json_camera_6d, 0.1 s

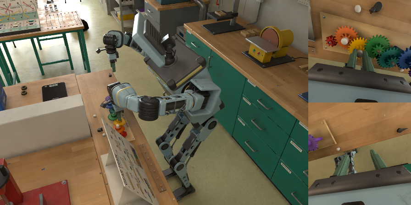R -284 -240 1821, 0 79 61, -30 -58 76, 60. L -212 90 1580, 1 78 62, -36 -57 73, 17. Base. Camera 1131, -1 -79 -62
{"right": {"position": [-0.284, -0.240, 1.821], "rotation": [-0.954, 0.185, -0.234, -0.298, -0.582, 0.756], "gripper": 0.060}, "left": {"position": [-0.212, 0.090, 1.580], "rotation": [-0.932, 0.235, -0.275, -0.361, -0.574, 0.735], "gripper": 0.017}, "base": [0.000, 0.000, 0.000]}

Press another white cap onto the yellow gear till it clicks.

{"right": {"position": [-0.284, -0.240, 1.821], "rotation": [-0.954, 0.185, -0.234, -0.299, -0.582, 0.756], "gripper": 0.060}, "left": {"position": [-0.212, 0.094, 1.583], "rotation": [-0.933, 0.234, -0.274, -0.360, -0.574, 0.735], "gripper": 0.008}, "base": [0.000, 0.000, 0.000]}
